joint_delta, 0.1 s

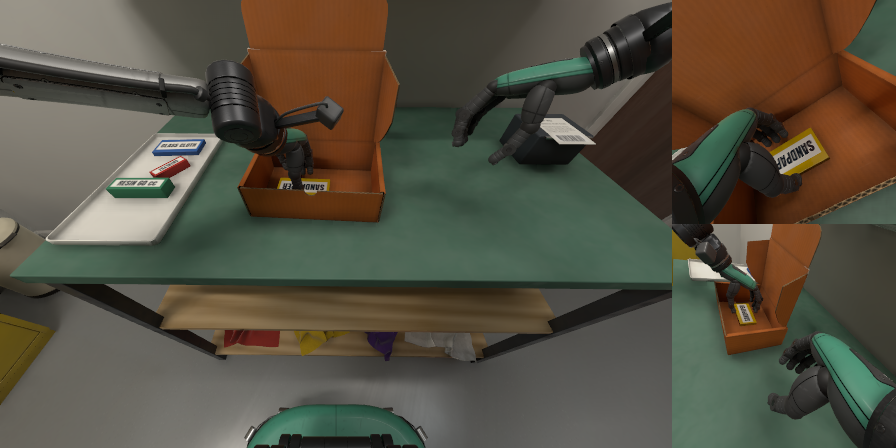R joints 87 66 -49 96 113 -78 -9, 542 -228 950, -20 30 -93, 71 70 7, 45, tips 15 17 124, 21 77 125, 4 76 125, -12 77 122, -28 80 109. L joints -41 142 58 112 71 -51 81, 579 65 852, 1 -12 -99, -100 8 -2, 56, tips 15 -11 124, 21 -83 125, 4 -82 125, -13 -83 122, -27 -80 109. Torso joints 122. Base. Head 0 33. Camera 216 0 1147, 64 0 -77, 0 -100 0

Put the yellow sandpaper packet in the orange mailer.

R500500500501500500500500t500500500i501500500m500501500r500500500l500500500 L546487520504567473457512t500507500i500494500m500494500r500494500l500491500 B500500500
